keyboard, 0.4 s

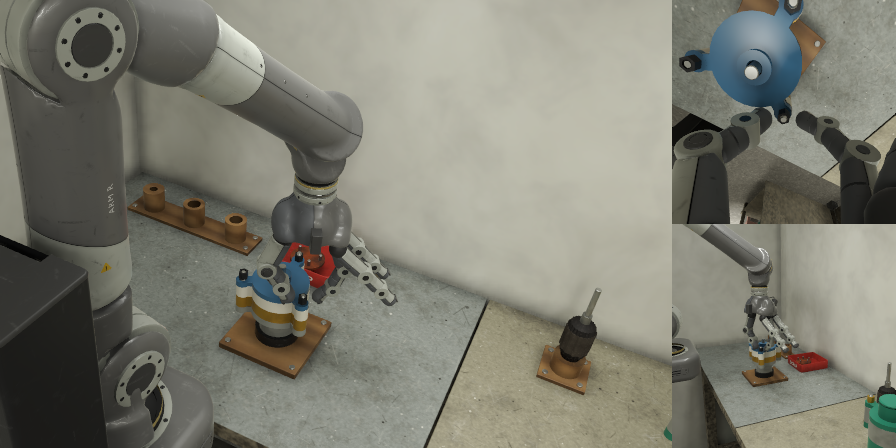R 31 702 806, 0 100 0, 99 0 12, 25, tips 0 -25 176, 30 125 157, 0 23 178, -30 125 157. Camera 853, 7 58 81, 99 -11 0

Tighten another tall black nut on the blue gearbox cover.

> a1 q42 x1
